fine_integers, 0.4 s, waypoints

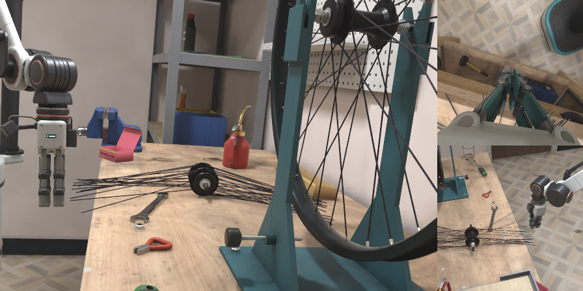R 534 -65 -8, 8 -3 -100, -75 66 -8, 5. Camera 1302 -673 275, -52 84 -15, 84 54 10
53408,-6453,-795,-12689,28023,-922,490

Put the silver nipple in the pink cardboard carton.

51471,-5857,5679,-12249,28397,346,0
